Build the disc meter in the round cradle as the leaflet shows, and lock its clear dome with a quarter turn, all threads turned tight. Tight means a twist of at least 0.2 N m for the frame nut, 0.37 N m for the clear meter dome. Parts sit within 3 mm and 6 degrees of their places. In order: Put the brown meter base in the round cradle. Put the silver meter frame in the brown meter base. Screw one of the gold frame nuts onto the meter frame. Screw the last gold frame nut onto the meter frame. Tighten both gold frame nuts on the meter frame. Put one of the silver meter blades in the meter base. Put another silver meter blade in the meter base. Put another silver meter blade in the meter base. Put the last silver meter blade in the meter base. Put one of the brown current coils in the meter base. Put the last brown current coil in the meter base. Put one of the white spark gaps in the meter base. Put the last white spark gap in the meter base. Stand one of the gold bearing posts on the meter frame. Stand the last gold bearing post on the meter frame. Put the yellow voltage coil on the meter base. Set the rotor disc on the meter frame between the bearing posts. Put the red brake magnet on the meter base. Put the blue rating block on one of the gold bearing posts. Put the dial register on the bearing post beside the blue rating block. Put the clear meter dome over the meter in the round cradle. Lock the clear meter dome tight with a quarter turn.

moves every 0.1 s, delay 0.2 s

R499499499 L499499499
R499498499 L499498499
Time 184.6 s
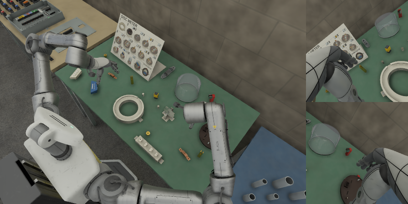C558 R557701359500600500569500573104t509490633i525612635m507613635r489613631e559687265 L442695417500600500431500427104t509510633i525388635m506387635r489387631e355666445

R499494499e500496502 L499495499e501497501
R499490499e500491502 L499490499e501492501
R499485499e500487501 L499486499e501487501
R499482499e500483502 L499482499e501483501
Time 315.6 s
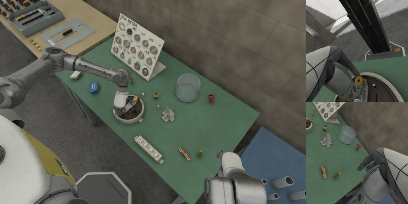C558 R564682295500600500523500597054t511502634i516599635m507547580r489543571e525609192 L454743392499600500507500600012t515468634i517429636m507452572r489456564e377667421

L499500499500443498500e448516489
L499499498500444497500e451535477
L499499498500444497500
L499499498501443498500t500501500m500500502r500500502e470564454
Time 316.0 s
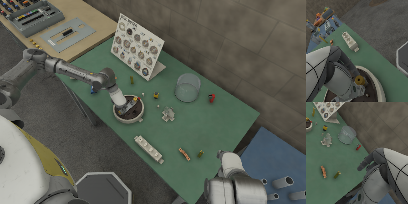C558 R564682295499600500523500597054t511502634i516599635m507547580r489543571e525609192 L454743392498600501428498569013t515469634i517428636m507452572r489456564e355670419

L499499499501446498500t500499500i499502500m500501508r500500507
L499499500501466498500t500497499i500503499
L500500499501493499500t501490498i501510498m500500503r500500503
L500501499501526500500t500501500i500501500m500499501r500500502
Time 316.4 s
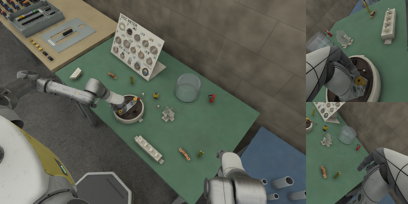C558 R564682295500600500523500597054t511502634i516599635m507547580r489543571e525609192 L454743392499600499400499495012t515469634i517429636m507453575r489457567e342694402

L499501500501549500500t500494498i501507498m500500499r500500499
L498499502500556500500t501486496i502514496m500500497r500500497e525434548
L498498503499555500500t502480494i503519494
L498497501499555500500t502481494i503518493m500500497r500500497
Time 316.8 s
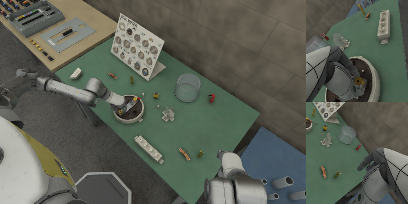C558 R564682295500600500523500597054t511502634i516599635m507547580r489543571e526610192 L454744391499600501402499522009t516468634i517432635m507453579r489457571e344685409

L499497500499557500500t501482495i503518494m500500497r500500497
L500497499499559501500t501485496i503516495m500500497r500500497
L500497499499561501500t501486496i502515496m500500497r500499497
L500497499499561501500t501488496i502512496m500500497r500499497
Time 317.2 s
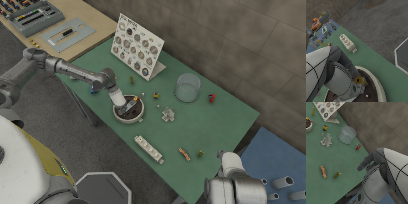C558 R564682295500600500523500597054t511502634i516599635m507547580r489543571e525609192 L454744392500600501450499586007t516466633i517433635m507453575r489457566e360667421

L500498499499561501500t501491497i501509497m500500497r500499497
L499498499500561501500t500494499i501507498m500500497
L499498499501560501500t500495499i500505499m500499497r500499498
L499498499501541502500t500493498i500507498r500498499
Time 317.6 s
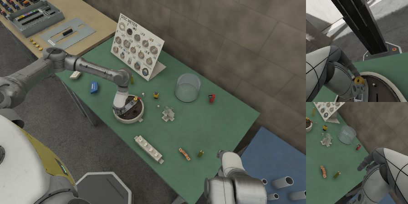C558 R564682295500600500523500597054t511502634i516599635m507547580r489543571e525609192 L454744392501600499536500593007t516466634i517432635m507453571r489455563e384666420

L499498499501517502500t501494498i501506498
Lt500496499i501505499
L498498500500501500500t500496499m500500501r500501501
Lt500493498i501508498e504497500
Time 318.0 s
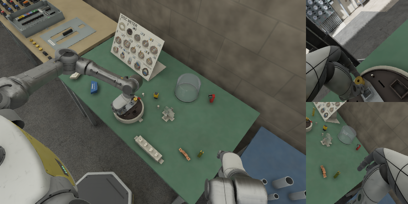C558 R565682295499600500523500597054t511502634i516599635m507547580r489543571e525609192 L454744392500600500582500558009t516466634i516432635m507452568r489454561e397666417

Lt501493498
Lt501493499i501507498r500499500
Lt501494499
Li501506498
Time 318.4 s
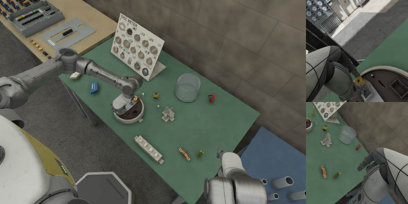C558 R564682295500600500523500597054t511502634i516599635m507547580r489543571e525609192 L454743392499600500582501557009t516466634i517432635m507452569r489455562e397665417

Lt500496499i500505499m500500501r500501501
L499498501t500497499i500504499m500500502r500501502
Li500503499m500501503r500501503
Lt500498499m499501504r500501503
Lr500501503
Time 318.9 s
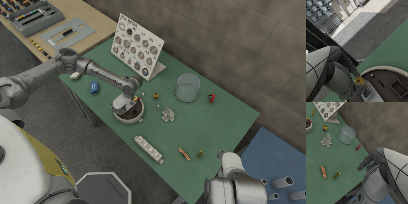C558 R564682295500600500523500597054t511502634i516599635m507547580r489543571e525609192 L454743392499600500582501557009t516467634i516431636m507452570r489455563e397665417

Lt500496499i501506499m500500502
Lt500497499i500504499r500500501
L498498500t500499500i500501500m500500499r500500499
L498498500500490500500t500501500i500499500
L498498500500468500500t500501500i500499500
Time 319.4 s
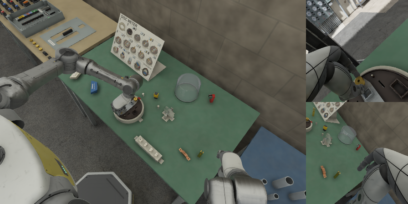C558 R564682295500600500523500597054t511502634i516599635m507547580r489543571e525609192 L454743392499600500582501557009t516467634i516431635m507453574r489456566e397665417

L498499500500449499500t500501500i500499500
L498499500500441499500t500502500i500499500e453504509
L497499500500439499500i500498500
L498500500499439499500
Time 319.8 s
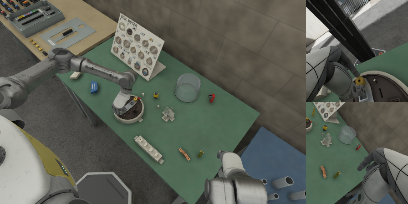C558 R565682295499600500523500597054t511502634i516599635m507547580r489543571e525609192 L454743392500600501542500591011t516468634i516430636m507453573r489456565e389666419

L498500500499440499500e444502502
L498500500500441499500t500501500m500500502r500500503
L498500499500442498500m500501504r500501504e448515490
L498499497500444498500e450537477
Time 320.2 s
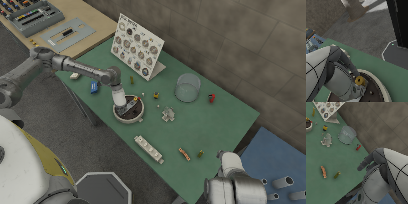C558 R564682295500600500523500597054t511502634i516599635m507547580r489543571e525609192 L454743393498600501455499589013t515470634i516428636m507453573r489456565e366667421

L498499497500445498500m500500502r500500502
L499500498500443498500m500500502r500500502e469563456
L500499498501445498500m500500502
L499499499501464498500m500500502
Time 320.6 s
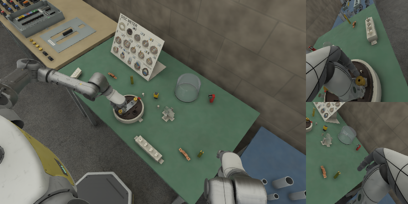C558 R564682295500600500523500597054t511502634i516599635m507547580r489543571e525609192 L454743392498600499404499527014t515470634i516427636m507454576r489456569e346679413

L499499499502486498500m500499502r500500501
hold
Lm500499502
L498500500500500500500
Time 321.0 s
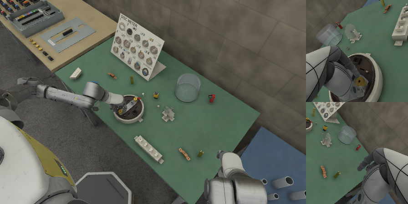C558 R564682295499600500523500597054t511502634i516599635m507547580r489543571e526610192 L454742392501600500401501484014t515470634i516427636m507454579r489456571e341697399

hold
L499500500t500498501i500504500
Lt500498500i500504499
L500500499500514500500t501491498i501510497m500500498r500500498
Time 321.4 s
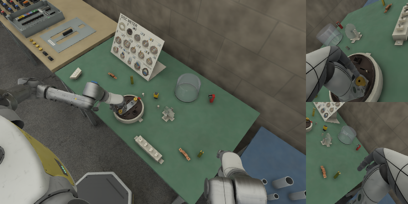C558 R564682295500600500523500597054t511502634i516599635m507547580r489543571e525609192 L454743392501600500401501484014t515470634i516427636m507453580r489456571e341697399

L500500499500538501500t500498500i500502500m499500500r499500500
L499500501500553500500t500495499i500505499
L498499503499555500500t501487497i502512497m500500498r500500498e530436544
L499498503499555500500t502480494i503518494m500500496
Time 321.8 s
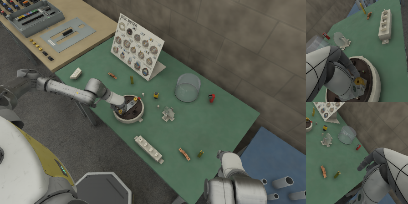C558 R564682295500600500523500597054t511502634i516599635m507547580r489543571e525610192 L454743392499600501402499520010t515468634i517432635m507453579r489456571e343689406

L499497501499556500500t501484495i502515495r501500497
L500497500499558500500t501488496i502513496m500500497r500500497
L500497500499560501500t500491497i501511497m500500497r500500497
L500497500499560501500t500492498i501510498m500500497r500500497
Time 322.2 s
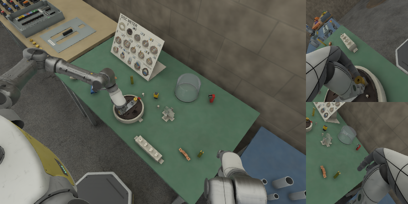C558 R564682295500600500523500597054t511502634i516599635m507547580r489543571e525609192 L454744393500600501448499585007t516465634i517432635m507453576r489456568e357668420

L500497499499561501500t500492498i501509497m500500497r500499497
L500498499500561501500t500494499i501508498m500500497r500499497
L500498500501561501500t500495499i501506498m500500497r500499497
L500497500501554501500t500497499i501504499m500500499r500500499
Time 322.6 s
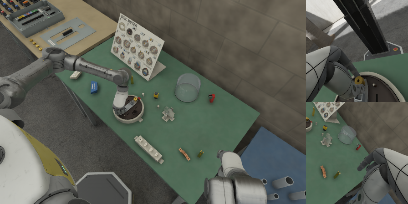C558 R564682295500600500523500597054t511502634i516599635m507547580r489543571e525609192 L454744392501600499534500594008t516466634i516432635m507453572r489456564e381667420

L500497500501531502500t500499500i500501500m500500501r500500501
L499497500501503501500t500501500i500501500m500500502e508496499
L498497500500472500500i500500499e486499505
L497498500500450500500t500501500
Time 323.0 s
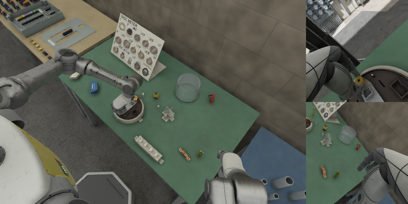C558 R565682295499600500523500597054t511502634i516599635m507547580r489543571e525609192 L454743392500600500581500559009t516467634i516431636m507453571r489455563e396666417

L498499501500441500500t500501500i500499500
L498499500500440499500t500502499i500498500e449503508
L498499500500440499500
L499499500499440499500t500502500
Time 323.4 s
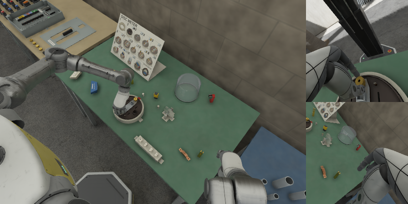C558 R564682295500600500523500597054t511502634i516599635m507547580r489543571e525609192 L454743393499600501522500597011t516468634i517429635m507453572r489455563e384666420

L498500500499440498500m500500502r500501503
L498499499500442498500m500501504r500501505e447513491
L498499498500444498500r500501506e451533479
L499499498500445498500m500501504
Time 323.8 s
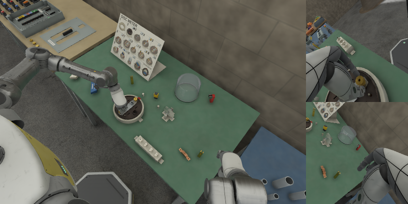C558 R564682295499600500523500597054t511502634i516599635m507547580r489543571e525609192 L454743393498600501439498579014t515470634i517428635m507453573r489456565e361667421

L499499498500443498500t500501500r500500503e468562457
L500499498501443498500t500499500m500499504
L499500500501461498500t501497500i500503500
L499500500502487498500
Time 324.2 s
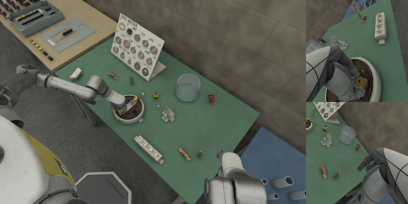C558 R564682295500600500523500597054t511502634i516599635m507547580r489543571e525609192 L454743392499600499400499508013t515471634i517428635m507455578r489457571e344685409

L500501499501520500500i500504500
L499501500501545500500t500496499i500504499m500500499
L498499502500555500500t501489497i501510497m500500497r500500497e522434548
L498498503499556500500t502481494i503517494m500500496
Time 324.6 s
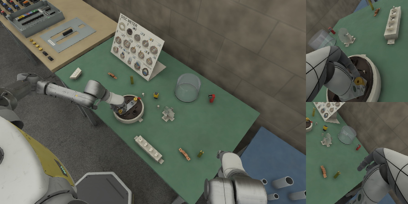C558 R564682295500600500523500597054t511502634i516599635m507547580r489543571e526610192 L454743392499600500400499508010t515468634i517431635m507453580r489456571e342693403

L499498502499556500500t501481494i503518494r500500497e544457528
L500497500499556500500t501482494m500500497r500500497
L500497499499558500500t501483495i502519494m500500497r500500497
L500497499499560501500t501483494m500500497r500500497
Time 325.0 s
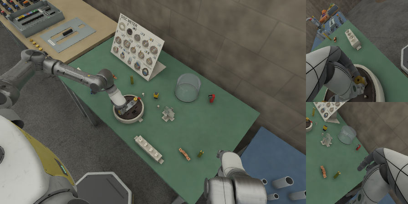C558 R564682295500600500523500597054t511502634i516599635m507547580r489543571e526609192 L454744393500600501438499578006t516465633i517432635m507453576r489456568e354670419

L500497500499561501500t501483494m500500497r500499497
L500498500499561501500t501485495i503515494m500500497r500499497
L500498499500561501500t500488497i502513496m500500497r500499497
L500498499501561501500t500490497i502511496m500500497e553493489
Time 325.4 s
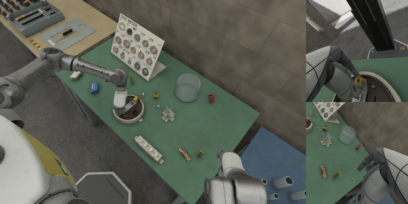C558 R564682295500600500523500597054t511502634i516599635m507547580r489543571e525609192 L454744393501600500521500598006t516465633i516432635m507453573r489456564e377667421

L500497499501546501500t500490497i502512496m500499497r500499498
L499498500501521501500t500489497
L499498500501506501500t500489497i502513496m500499499r500498499
Lt500489497
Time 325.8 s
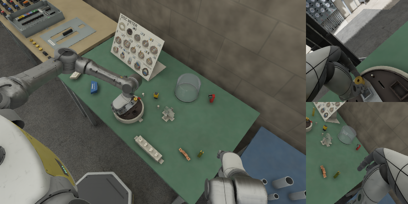C558 R565682295499600500523500597054t511502634i516599635m507547580r489543571e525609192 L454744392500600499581500559007t516465633i517432635m507452569r489455561e396665417

Lt500495499i501507498m500499499
Lt499496499i500505499m500499500
Lt500498499i501503499
L499498500t500499500i500501500m500501501
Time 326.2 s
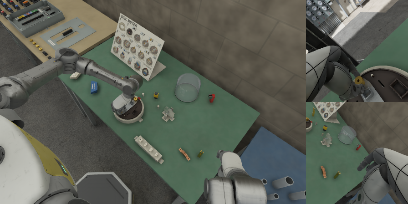C558 R564682295500600500523500597054t511502634i516599635m507547580r489543571e525609192 L454744392500600500582500557008t516466634i517432635m507451568r489453560e397665417

L498498500500484500500t500501500i501500500m500501500
L498497500500460499500
L497498500500445499500t500501500i500500499e460503510
L497499501499440499500t500501500
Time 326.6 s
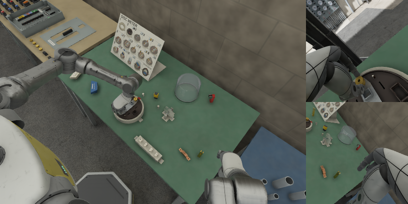C558 R565682295499600500523500597054t511502634i516599635m507547580r489543571e525609192 L454743392499600501571500570010t516467634i517430635m507452568r489453560e396665417

L498499500499439499500
L498500500499439499500
L498500500499440499500
L498500500500441499500
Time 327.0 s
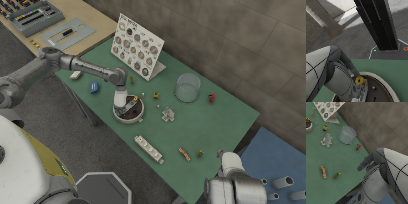C558 R564682295500600500523500597054t511502634i516599635m507547580r489543571e525609192 L454743392499600501491499600011t516468634i517430634m507452568r489453560e376667421

L499499499500443498500e449519487
L498499498500445498500e453539475
L498500498500444498500m500500501r500501501
L499500498501442498500t500501500
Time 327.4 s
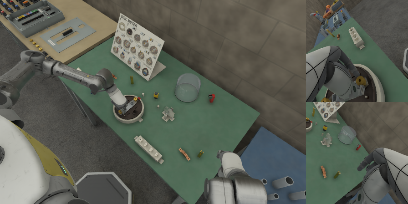C558 R564682295499600500523500597054t511502634i516599635m507547580r489543571e525609192 L454743393498600500419498559011t516468634i517430634m507452568r489453560e354671419

L499499498501449498500
L499499499501471498500m500500501
L499500499501490499500t500501500i500500501m500501504r500501503
L499500500t500501500i500499501m500500506r500501506
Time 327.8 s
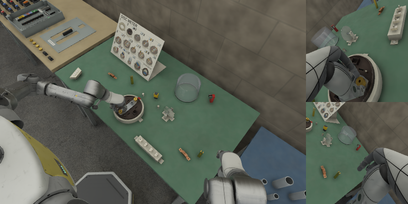C558 R564682295500600500523500597054t511502634i516599635m507547580r489543571e525609192 L454743392500600499401500488012t515469634i517430634m507452569r489454561e342694402

Lt500502500m499501507r500501506
Li500499500m499500504r500501506
Lm499499504r500501504
L499500499m500500502r500501503
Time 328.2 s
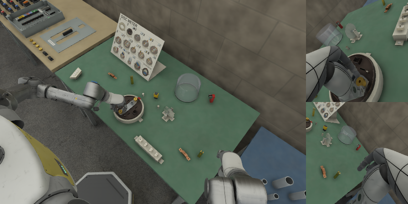C558 R564682295499600500523500597054t511502634i516599635m507547580r489543571e526610192 L454743392500600500401500484013t515470634i517429635m507453576r489455567e342697400

L499501499i499500500m500500502
Lm500500502
Lm500500502
hold
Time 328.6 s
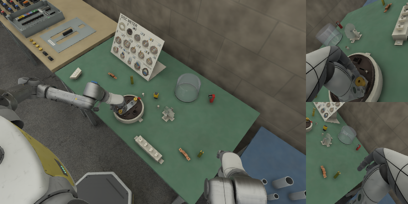C558 R564682295500600500523500597054t511502634i516599635m507547580r489543571e525609192 L454743392500600500401500484014t515471634i516428635m507453578r489457571e342697399

Li500501500
Lt500497500i500504500
L499500499500501500500t500498500i500503500
L499500500500510500500t500501500i500501500
L498500500500522500500t500499501i500502500
L498499501500529499500t500498500i500503499
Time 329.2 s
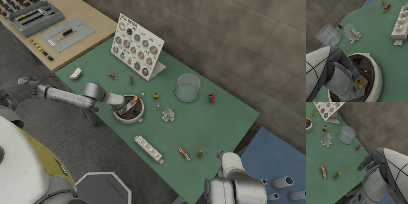C558 R564682295500600500523500597054t511502634i516599635m507547580r489543571e525609192 L454743392500600500401500486011t515469634i516430636m507453580r489457571e342697399

L499499501499530499500t500500501i500501500
L499498501499530500500t500498500
L499498500500530500500t500495499i500504499e519466524
L499498500500530500500t500498500i500501500
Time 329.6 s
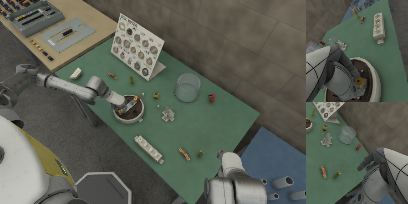C558 R564682295500600500523500597054t511502634i516599635m507547580r489543571e526609192 L454744392500600500404500527011t515469635i516431635m507453580r489457571e343684410

L499498500499530500500t500499500
L499498500499530500500
L499499500499530501500
L499499500499530501500i500502500
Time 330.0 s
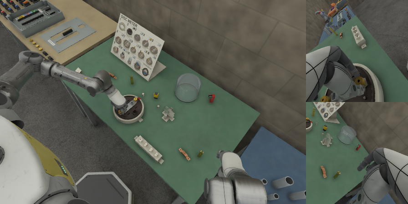C558 R564682295500600500523500597054t511502634i516599635m507547580r489543571e525609192 L454744392501600500425500566010t515468635i516431636m507453580r489457571e351671418

L499498499500531500500
L499498499500531500500
L499499500500530501500i500502499
L499499500500530501500i500503499
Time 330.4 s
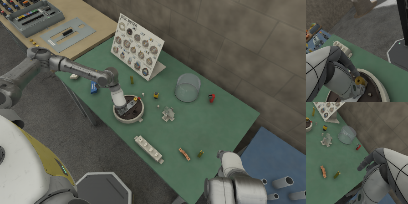C558 R564682295500600500523500597054t511502634i516599635m507547580r489543571e525609192 L454744392501600500461500592010t515468635i516431636m507453580r489457571e362667421

L499499500500530501500
L499499500500530501500t500498499
L499499499500531501500
L499499499500531500500
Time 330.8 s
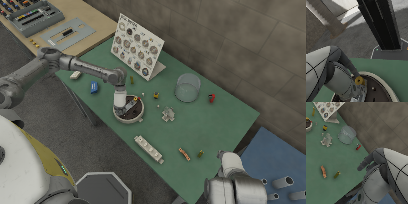C558 R564682295500600500523500597054t511502634i516599635m507547580r489543571e525609192 L454744392500600500505500600010t515468635i516431636m507453580r489457571e374667421

L499499500500530500500
L499499500501530501500
L499499500501530501500e529495494
L499499499500530500500t500498500i500503499
